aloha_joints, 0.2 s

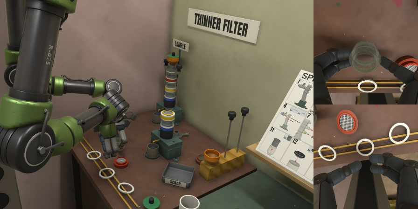R joints -31 -31 118 35 -66 118, 241 -56 99, 0 0 -100, -9 -100 0, 14, tips 0 -16 130, 12 15 130, -12 15 131. L joints -14 -12 93 41 -77 91, 355 81 25, 0 0 -100, -8 -100 0, 49, tips 0 33 131, 12 -33 132, -12 -33 133. Torso joints 774. Base. Camera -112 -847 695, 52 74 -42, 83 -56 5
[-0.240, -0.212, 1.620, 0.711, -1.348, 1.585, 0.39, 0.000, 0.033, 0.131, 0.012, -0.033, 0.132, -0.012, -0.033, 0.133, -0.548, -0.536, 2.065, 0.605, -1.147, 2.062, 0.11, 0.000, -0.016, 0.130, 0.012, 0.015, 0.130, -0.012, 0.015, 0.131, 0.774, 0.000, 0.000, 0.000]

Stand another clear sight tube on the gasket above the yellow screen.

[-0.252, -0.209, 1.722, 0.697, -1.421, 1.663, 0.27, 0.000, 0.027, 0.129, 0.012, -0.029, 0.132, -0.012, -0.029, 0.132, -0.690, -0.483, 2.023, 0.549, -1.079, 2.202, 0.11, 0.000, -0.016, 0.130, 0.012, 0.015, 0.130, -0.012, 0.015, 0.130, 0.774, 0.000, 0.000, 0.000]
